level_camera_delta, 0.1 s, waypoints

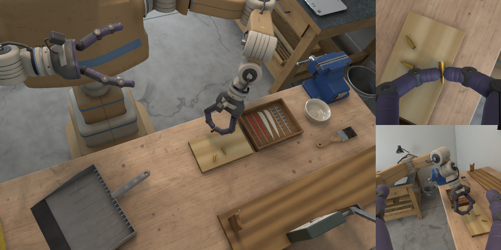R -99 487 431, 96 7 27, 25 20 -95, 126, tips 0 -74 146, 0 74 147. L 174 790 401, -27 88 -38, -74 5 67, 3, tips 0 14 131, 0 -5 131. Camera 868, 9 88 46, 99 -11 0

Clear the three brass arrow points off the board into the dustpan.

R499500500500500500500 L437488463501510503498t500496498i500504498
